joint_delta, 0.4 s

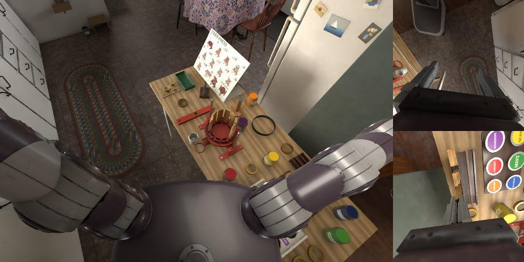R joints 63 69 12 56 0 42 -90, 296 -654 173, 0 -1 -100, -46 89 0, 7. L joints 59 3 25 119 -1 32 -59, 211 434 372, 0 1 -100, 1 100 1, 94. Torso joints 902. Base. Camera 8 -3 962, 50 0 -87, -1 -100 0

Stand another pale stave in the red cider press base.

R489326497604500575510493 L500501500499500500500500 B500500500
